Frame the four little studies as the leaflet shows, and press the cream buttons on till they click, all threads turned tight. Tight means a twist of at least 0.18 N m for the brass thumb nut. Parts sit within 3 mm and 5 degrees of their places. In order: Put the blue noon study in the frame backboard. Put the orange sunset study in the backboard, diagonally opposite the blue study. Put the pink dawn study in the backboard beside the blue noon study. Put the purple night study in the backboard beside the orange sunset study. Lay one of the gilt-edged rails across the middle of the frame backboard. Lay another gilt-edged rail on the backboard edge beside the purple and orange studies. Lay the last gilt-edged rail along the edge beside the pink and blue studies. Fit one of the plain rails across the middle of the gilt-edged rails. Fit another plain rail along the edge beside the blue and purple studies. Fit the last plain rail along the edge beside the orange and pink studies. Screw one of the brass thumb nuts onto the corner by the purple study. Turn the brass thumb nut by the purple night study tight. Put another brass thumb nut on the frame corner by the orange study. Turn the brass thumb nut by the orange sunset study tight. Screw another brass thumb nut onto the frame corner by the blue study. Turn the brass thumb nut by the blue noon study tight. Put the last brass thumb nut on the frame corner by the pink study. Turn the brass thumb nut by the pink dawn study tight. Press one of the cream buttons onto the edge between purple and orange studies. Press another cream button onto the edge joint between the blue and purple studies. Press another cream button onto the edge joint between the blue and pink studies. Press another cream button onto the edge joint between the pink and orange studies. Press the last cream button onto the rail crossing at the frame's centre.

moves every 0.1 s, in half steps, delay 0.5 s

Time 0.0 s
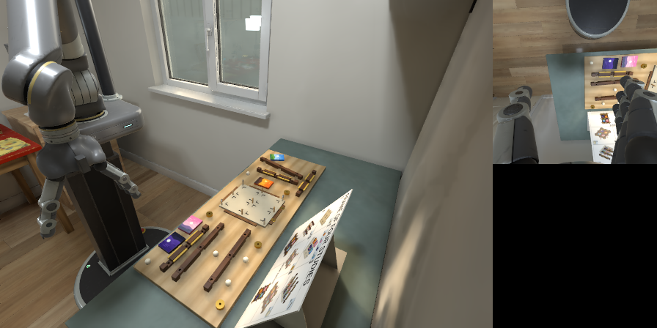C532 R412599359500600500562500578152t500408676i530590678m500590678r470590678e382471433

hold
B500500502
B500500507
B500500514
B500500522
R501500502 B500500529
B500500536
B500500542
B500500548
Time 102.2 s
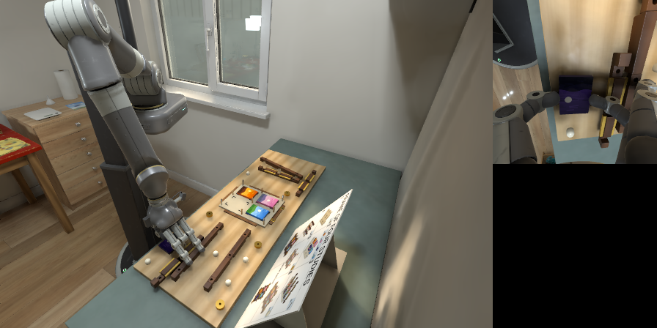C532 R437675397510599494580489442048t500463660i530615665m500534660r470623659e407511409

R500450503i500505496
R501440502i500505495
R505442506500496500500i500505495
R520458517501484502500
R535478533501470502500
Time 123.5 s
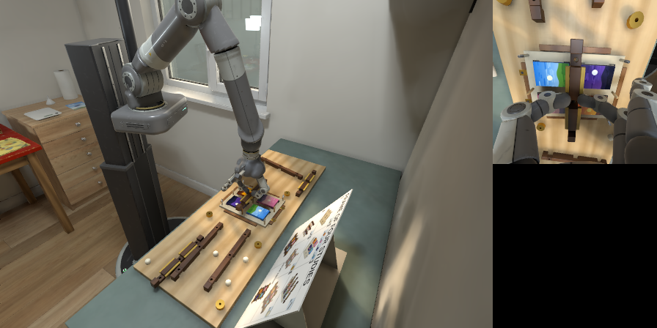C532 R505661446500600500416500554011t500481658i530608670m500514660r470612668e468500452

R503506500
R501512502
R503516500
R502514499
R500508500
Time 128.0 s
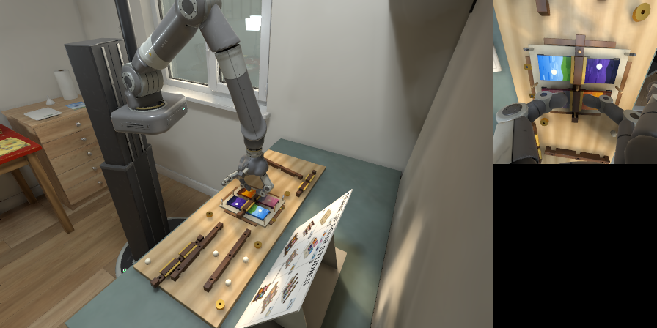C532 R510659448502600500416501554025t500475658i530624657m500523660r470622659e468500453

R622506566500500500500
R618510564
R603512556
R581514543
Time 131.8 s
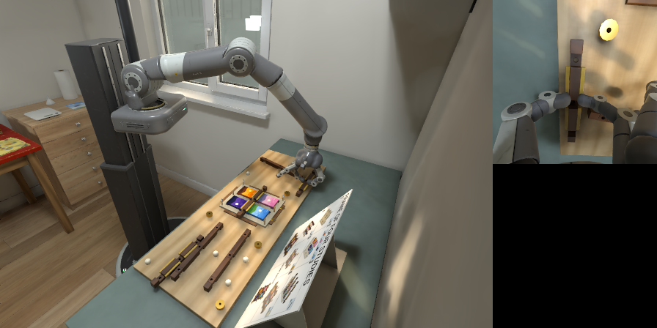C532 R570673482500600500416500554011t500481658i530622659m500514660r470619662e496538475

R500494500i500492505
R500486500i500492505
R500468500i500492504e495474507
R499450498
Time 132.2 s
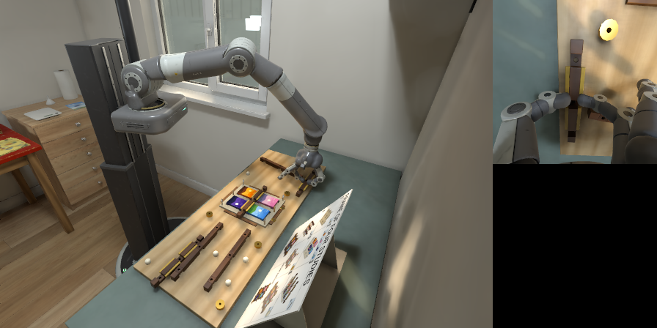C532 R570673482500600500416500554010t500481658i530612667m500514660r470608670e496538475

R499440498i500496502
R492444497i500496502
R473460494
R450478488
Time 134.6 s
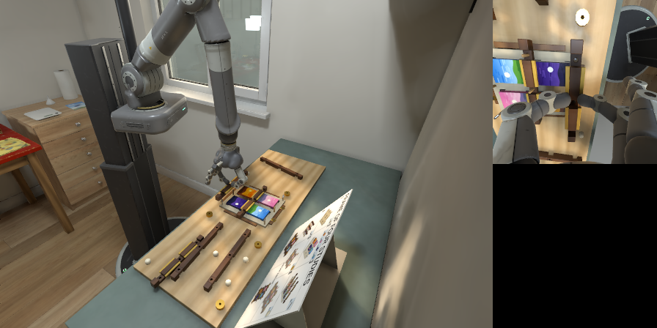C532 R484660459500600500416500554010t500481658i530595677m500514660r470608670e466493462

hold
R502502499
R503506500
R503512500502500499500
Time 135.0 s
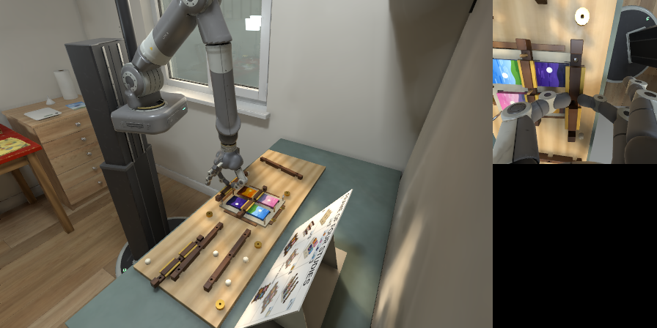C532 R484661459500600500416500554010t500481658i530595677m500514660r470608670e468494462

R500518500
R499516498
R500508500
hold
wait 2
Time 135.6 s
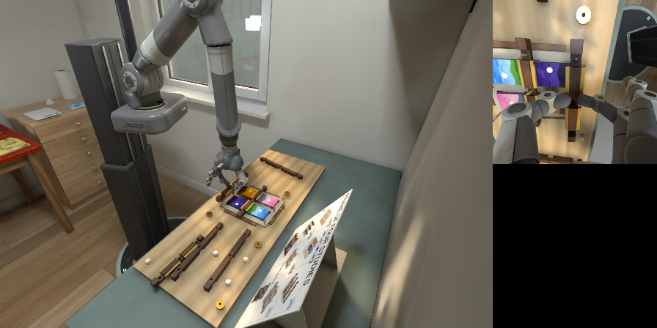C532 R485662459500600500416500554010t500481658i530595677m500514660r470608670e469495461

hold
hold
R500502500
R500506500
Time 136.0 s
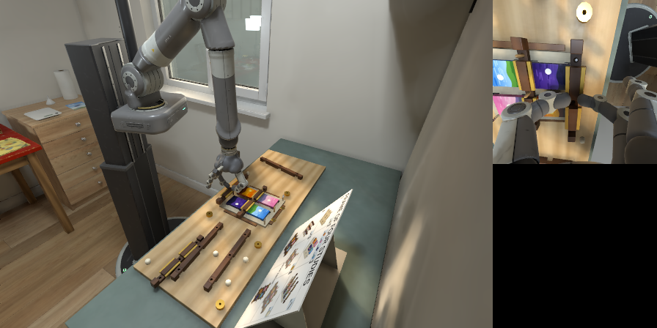C532 R485664459501600501416500554010t500481658i530595677m500514660r470608670e471497461

R500514500
R500520500
R500520500
R500520500
R500514500
R500508500
hold
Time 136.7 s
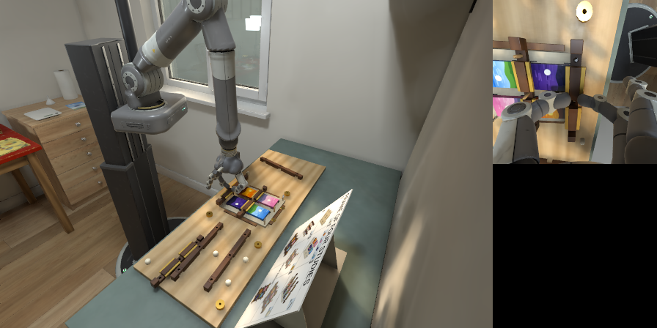C532 R485666459501600501416500554010t500481658i530595677m500514660r470608670e472499462

hold
Rt500504498m500493497
R500500500t500501499m500498499
Rt500499500m500501500
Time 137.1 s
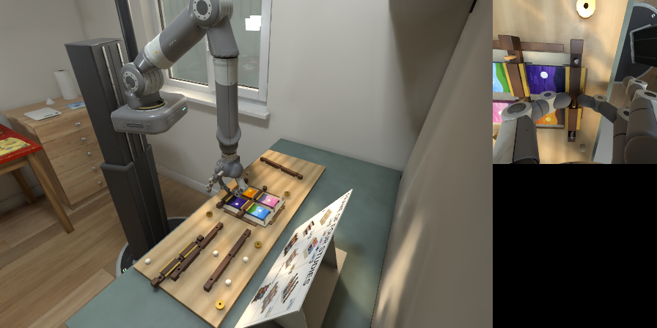C532 R485670459501600501416500554010t500481658i530595677m500514660r470608670e476503462

Rt500498500m500502500
Rt500497500m500503500
Rt500498500i500509496m500504500r500505497
Ri500512493r500507495
Rt500501500i500517490r500507494
Ri500516490
Ri500515490r500505496
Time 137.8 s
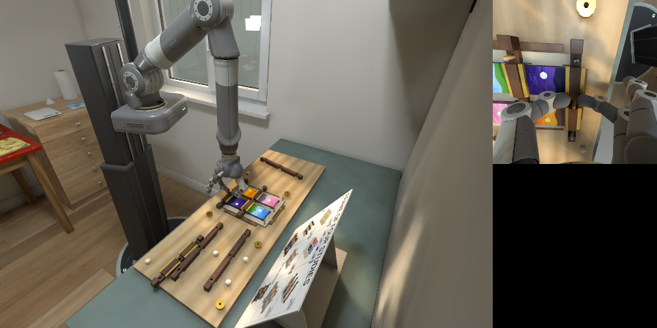C532 R485671459501600501416500554012t500480658i530595677m500515660r470608670e476503462

Ri500511491
Rr500507495
Ri500505496
Rt500496500m500504500r500505496
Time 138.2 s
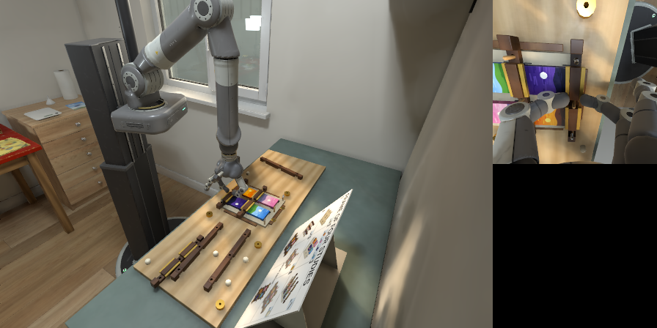C532 R485671459501600501416500554017t500479658i530609669m500519660r470613667e476503462

R500488500t500495500r500507494
R500474500t500496500
R499456498r500504496
R498444494500504500500
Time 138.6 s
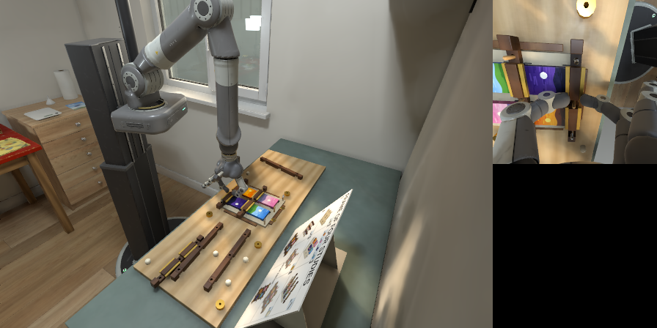C532 R485671459501600501416500554016t500479658i530620661m500519660r470617664e476503462

R490458482501520502500
R482480465501538502500r500504496
R474494443503562503500r500503497e470496457
R464500423504582505500e461502441
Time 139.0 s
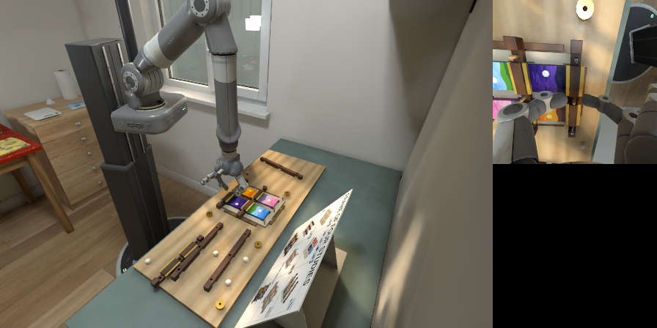C532 R485667459501600501416500554024t500475658i530625657m500523660r470624658e474500462

R456502411505596503500
R454500405504602502500r500503497
R454500405506602500500
R454500405504602499500r500503497
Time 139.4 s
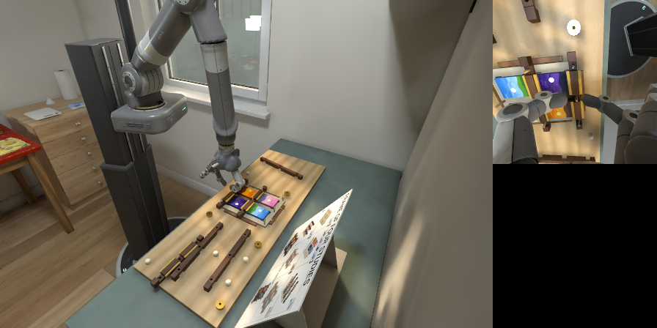C532 R482659454500600501429499570025t500475658i530625657m500523660r470621660e464493458

R452500403504604499500r500503497
R454500405504602499500r500503497
R453500408503602497500r500503497
R453500408502602496500r500503497
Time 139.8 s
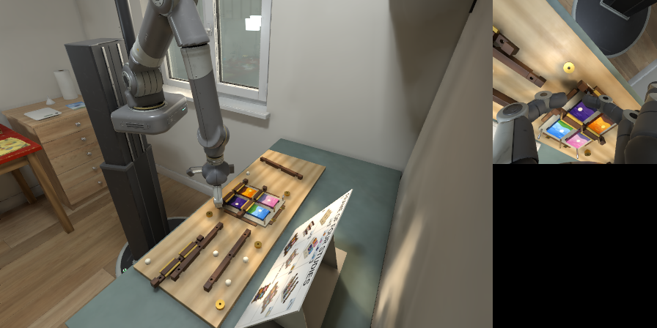C532 R473659434500600505495495600025t500475658i530625657m500523660r470620662e454494443

R452500406502602496500e455510470
R452502406500602494500r500505496e463512474
R455506409500598494500e473514476
R456510414499594496500r500506495e480518477
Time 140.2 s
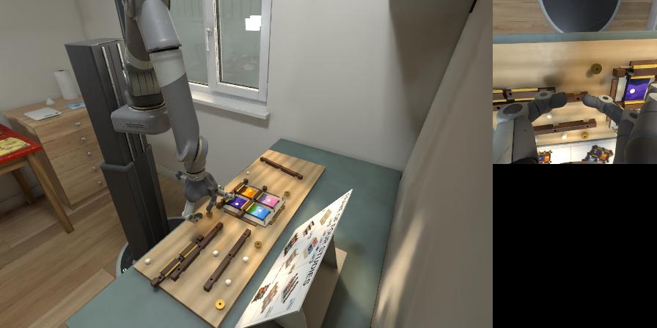C532 R463659413506600506568491573025t500475658i530625657m500523660r470617663e440495430

R463514428499580496500r500505496e488520481
R472516444497562497500r500504496
R484514466496536498500
R494512484497516500500
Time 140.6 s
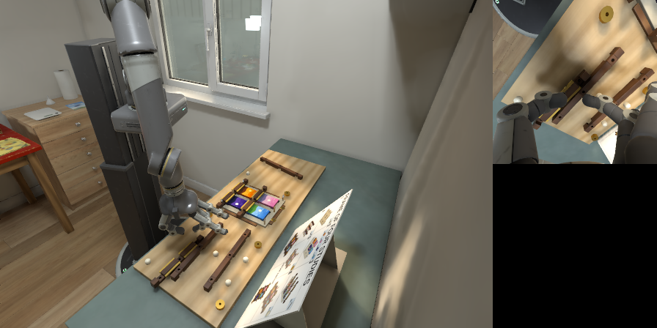C532 R453659392512599501599488502025t500475658i530625657m500523660r470617663e430498423

R497508497
hold
R501500502500500500500
hold
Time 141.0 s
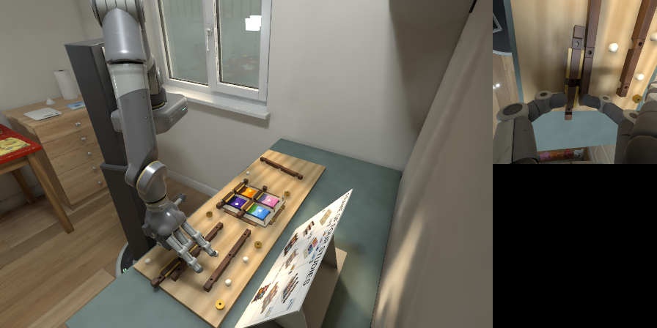C532 R446662377513599493585485449025t500475658i530625657m500523660r470623659e428502419

R500500500
hold
hold
R500504500
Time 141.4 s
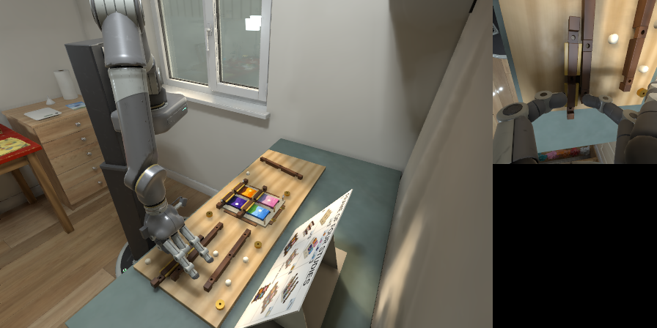C532 R445664376513599492582485446025t500475658i530625657m500523660r470624657e428504418

R500508500
R500518500
R500528500
R500534500
R500532500
R498522501
R501510502
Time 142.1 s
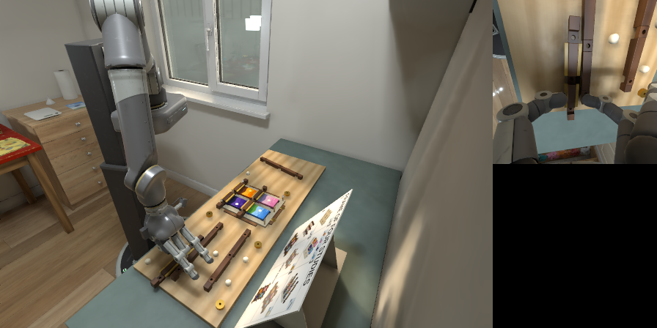C532 R445665376513599492582485446025t500475658i530625657m500523660r470624657e428505417

hold
hold
R500502500
hold
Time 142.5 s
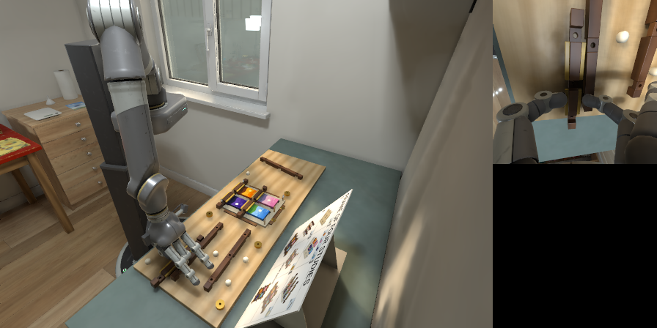C532 R445672376513599492583485446025t500475658i530625657m500523660r470624657e426510413

hold
hold
hold
R500500500
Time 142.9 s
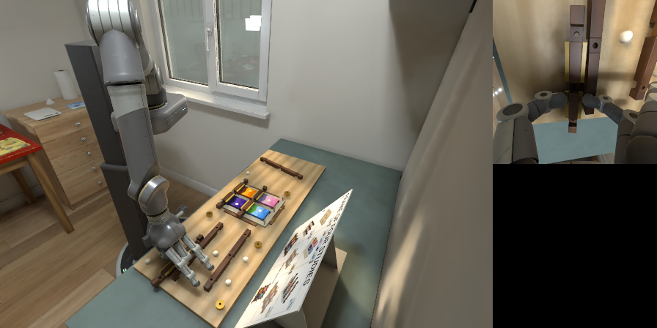C532 R445673376513599492583485446024t500475657i530625657m500523660r470624657e426511412

Rt500505500m500495500
hold
Rm500499500
Rt500503500m500501500
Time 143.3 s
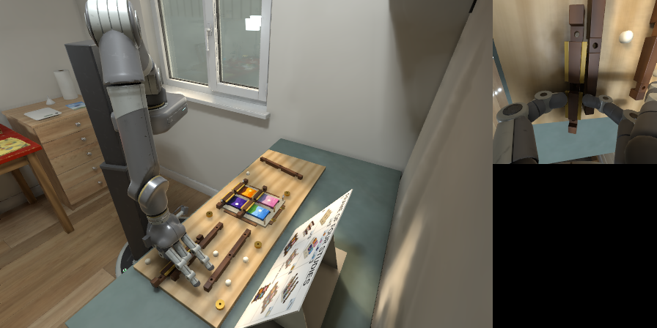C532 R445673376513599492583485446025t500475658i530625657m500523660r470624657e426511412

Rt500499500i500499501m500497499
Rt500500499i500496503m500493497r500496503
Ri500493506r500493506
Rt500501499i500493506r500493506
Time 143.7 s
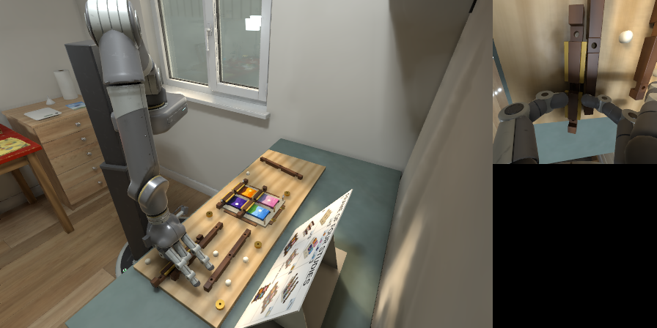C532 R445673376513599492582484446019t500478658i530625657m500520660r470624657e426511412

Rt500502499i500492506r500493505
Rt500503499i500492506m500494498r500492506
Ri500492505r500492505
R500500500t500504498i500492505m500493497r500492505
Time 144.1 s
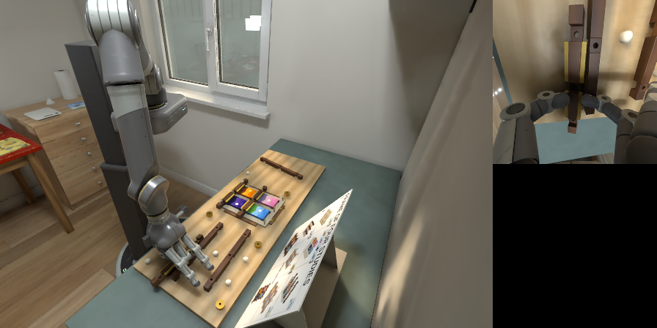C532 R445673376513599492583485446019t500478658i530623658m500520660r470623658e426511412

R500496500t500505498i500492505m500492497r500492505
R500486500i500492505r500492505
R500466500i500492505r500492504
R501448502i500493503r500491504
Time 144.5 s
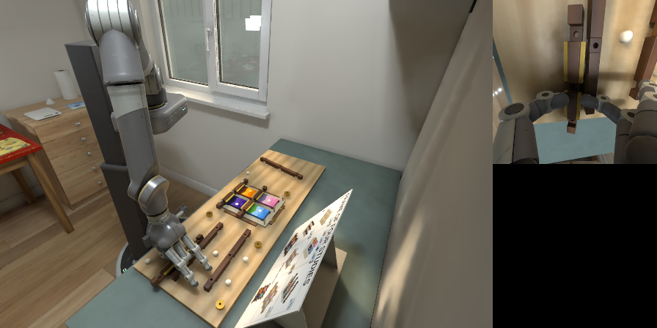C532 R445673376513599492583485446019t500478657i530614666m500519660r470614665e426511412

R501440502
R504444502500506500500i500497501r500496502
R516462512500516500500i500497501
R530478522500528500500
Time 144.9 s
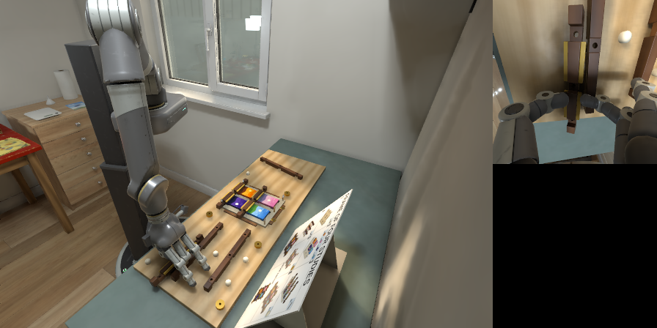C532 R445672376513599492582485446018t500478658i530604672m500519660r470604671e426510413

R548492533500546500500
R560498541500558500500
R562500546501562502500
R561500545501560502500
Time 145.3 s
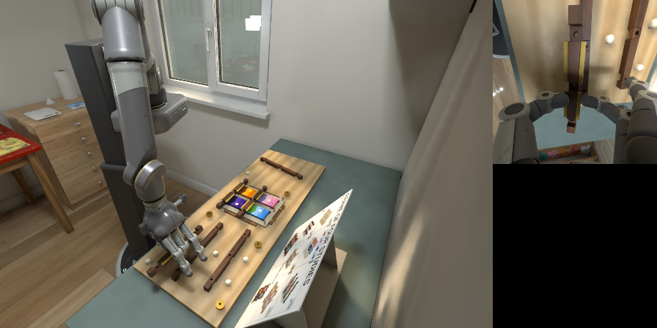C532 R446660377513599491582484444018t500478658i530597675m500519660r470596675e428500420

R560500543498558501500e589506565
R558500542498560501500e581510567
R557500540500560500500e582514577
R560500541500558500500e577520581
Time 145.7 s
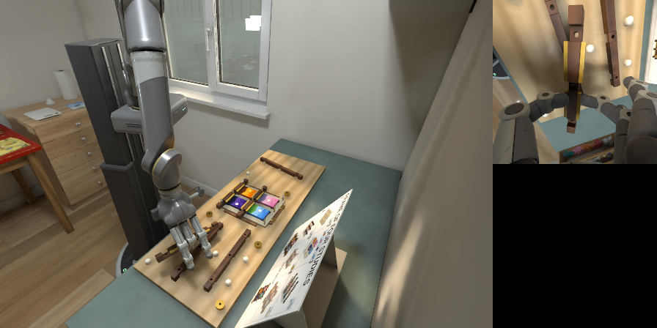C532 R455657383510599487559484421018t500478658i530595676m500519660r470595676e440497429

R558500542500558500500e573522583
R557500540500558500500e571530589
R557500540500558500500
R561500542500560500500
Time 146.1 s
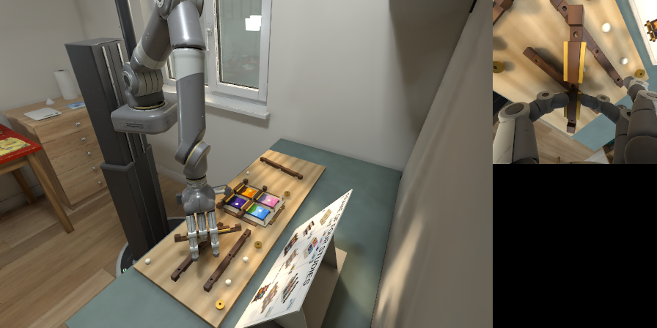C532 R468657393503599484518484403018t500478658i530595676m500519660r470595676e460498443

R567500545500566500500
R572500548500572500500
R575500551500574500500
R573502553500574500500
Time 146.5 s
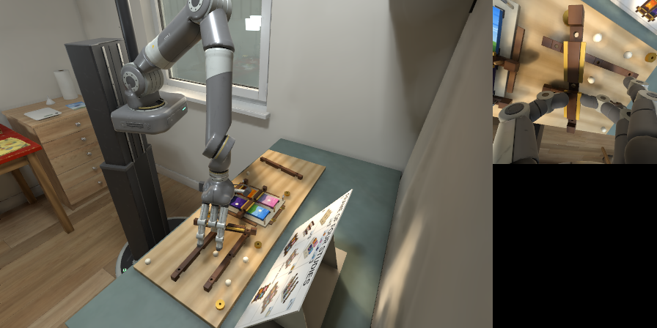C532 R480657402496599485474485405018t500478658i530595676m500519660r470595676e476503462

R572502551500574500500
R572504548500574500500
R572506548500574500500
R571508550500574500500
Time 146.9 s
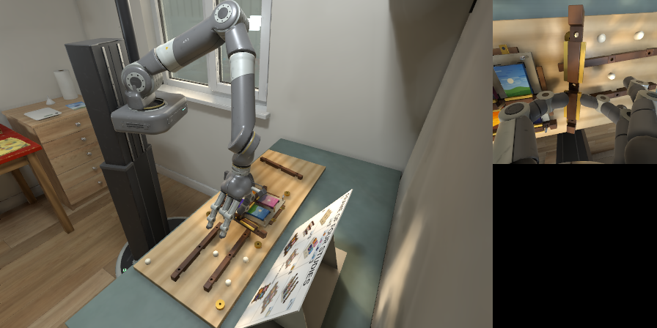C532 R494657412489599489431485430018t500478658i530595676m500519660r470595676e489515484

R569510548502572499500
R565512547502568499500
R554510537502556499500
R542508530502542499500
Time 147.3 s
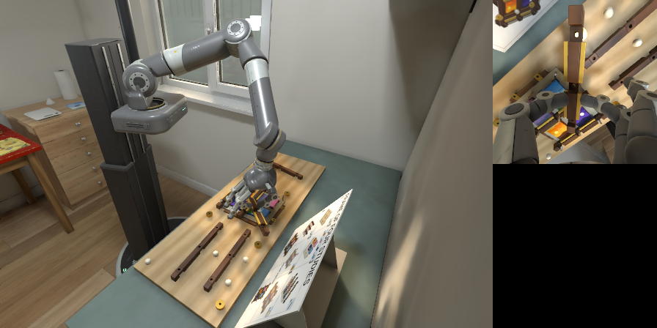C532 R510657424485599496404484479018t500478658i530595676m500519660r470595676e495528499

R523504517500526500500
R511502506499512498500
R504500502
hold
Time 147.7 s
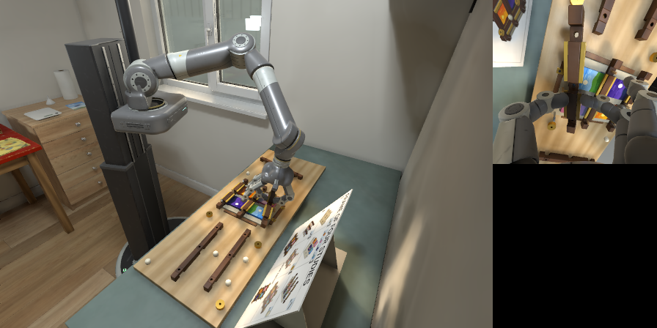C532 R526659435485599505407484532018t500478658i530595676m500519660r470595676e497538505

hold
Ri500506497r500506497
hold
Ri500506497r500506497
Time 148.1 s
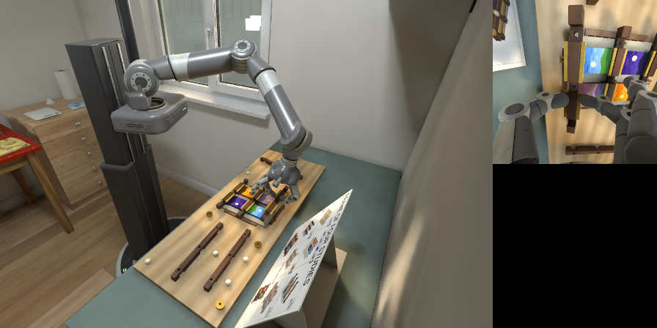C532 R532660439486599508416484552018t500478658i530595676m500519660r470595676e498542507

Ri500506497r500506497
R500500500500502500500i500506497r500506497
Ri500506497r500506497
Ri500505497r500505497
Ri500505497r500505497
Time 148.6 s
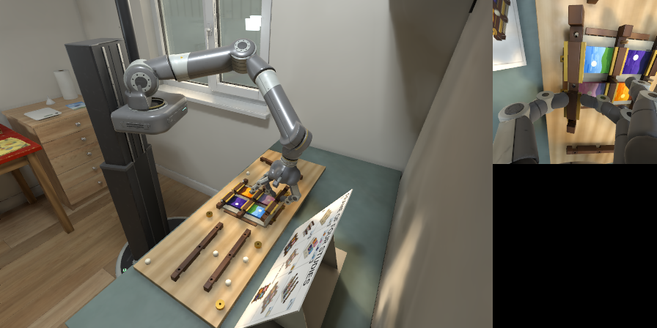C532 R532660439487599508416485552018t500478658i530599674m500519660r470599674e498542507

hold
hold
Ri500505496r500505496
Ri500505496r500505496
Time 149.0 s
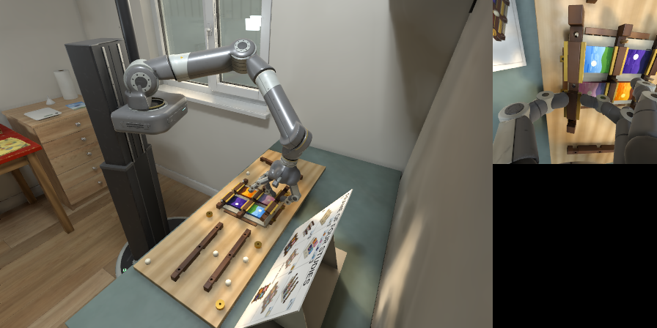C532 R532660439487599508417485553018t500478658i530606671m500519660r470606670e498542507

Ri500505496r500505496
Ri500505496r500505496
Rr500504497
hold
hold
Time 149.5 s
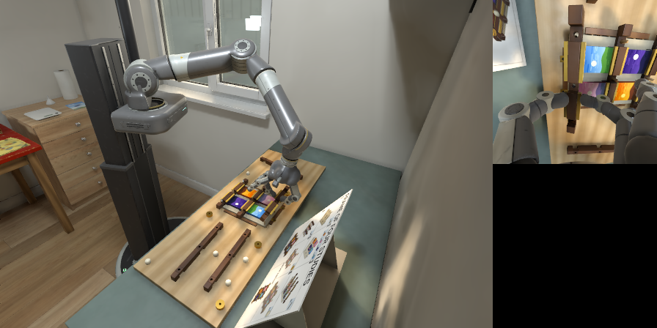C532 R532660439487599508417485553018t500478658i530611667m500519660r470611667e498542507

hold
hold
R498500501497500497500
R497500503495500491500
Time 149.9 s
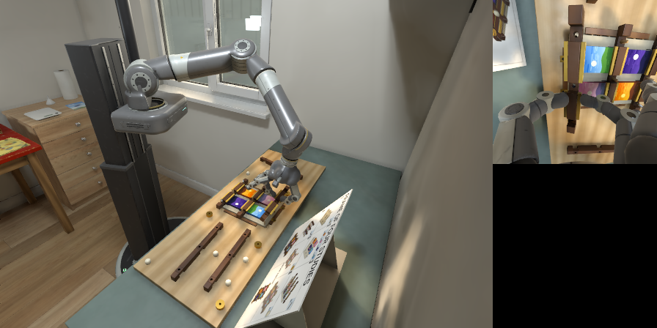C532 R532661439487599508417485553018t500478658i530618662m500519660r470618662e498542507

R495498504488500481500
R492498507483500475500
R492502507483500478500
R494506505488500484500
R497514500
R499518498
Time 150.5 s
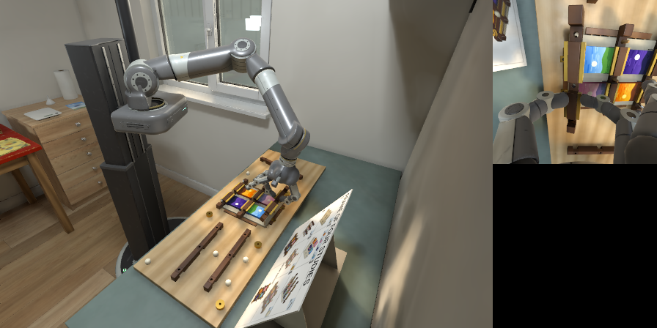C532 R532661440490599507416488553018t500478658i530618661m500519660r470619661e497541509

R500516500
R500510500
Rt500504498r500501499
hold
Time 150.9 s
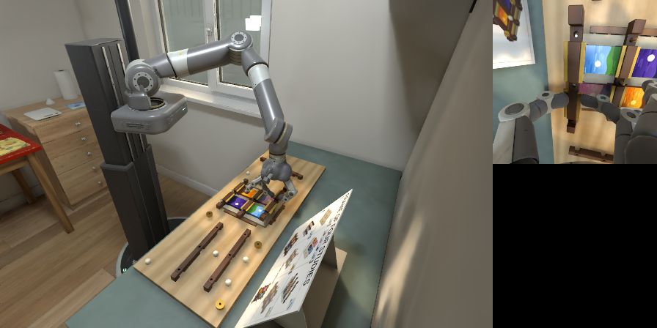C532 R531661441506600496416507554018t500478658i530618661m500519660r470619661e494536518

hold
hold
hold
R500500500498500501500
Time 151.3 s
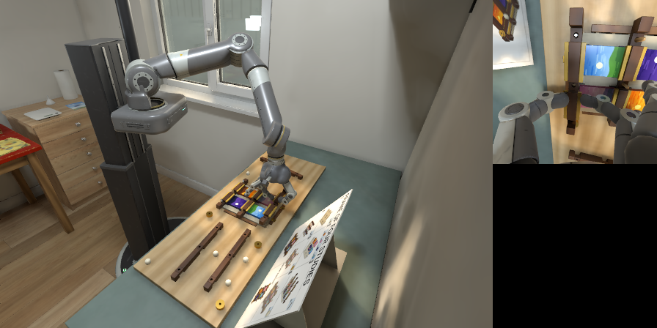C532 R531664440507600496416508554018t500478658i530618661m500519660r470619661e495538518

R503500500500500503500
R503500500501500504500
hold
R498500501500500503500
R497500503501500504500
hold
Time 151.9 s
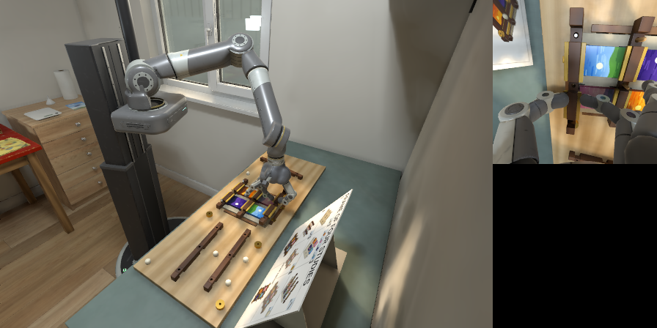C532 R531665440506600495416508554018t500478658i530618661m500519660r470619661e495539518

R499500498501500504500
R500498497
R500498497500500503500
R502500499501500504500
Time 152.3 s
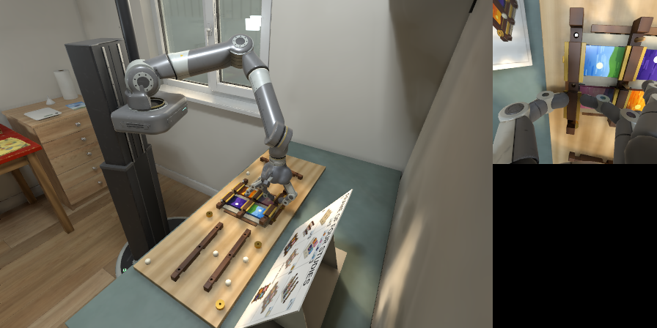C532 R531665440504600496416506554018t500478658i530618661m500519660r470619661e495540518

R503500500
hold
hold
hold
